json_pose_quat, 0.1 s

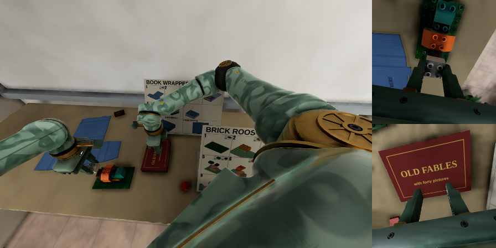R 445 -160 83, -1 0 -100, 75 -66 -1, 42. L 516 95 123, 0 2 -100, -75 66 1, 30. Base. Head -41 49. Camera 132 -52 592, 50 -44 -75, -66 -75 0
{"right": {"position": [0.445, -0.160, 0.083], "rotation": [0.003, -0.910, -0.414, 0.004], "gripper": 0.042}, "left": {"position": [0.516, 0.095, 0.123], "rotation": [0.003, -0.412, 0.911, 0.007], "gripper": 0.030}, "base": [0.000, 0.000, 0.000], "head": [-0.720, 0.849]}

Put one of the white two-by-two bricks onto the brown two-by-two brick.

{"right": {"position": [0.444, -0.160, 0.083]}, "left": {"position": [0.516, 0.096, 0.123], "rotation": [0.004, -0.412, 0.911, 0.005], "gripper": 0.000}}
